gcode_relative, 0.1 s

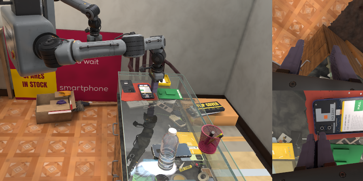R 581 -311 1020, 0 0 -100, 29 96 0, 9. L 474 252 1061, 0 -1 -100, 100 0 0, 50. Base. Camera -258 -1244 1723, 52 69 -50, 82 -56 9

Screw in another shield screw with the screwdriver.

T1 G91 G1 X0.0 Y0.0 Z3.0 A0.0 B0.0 C0.0 S0.0
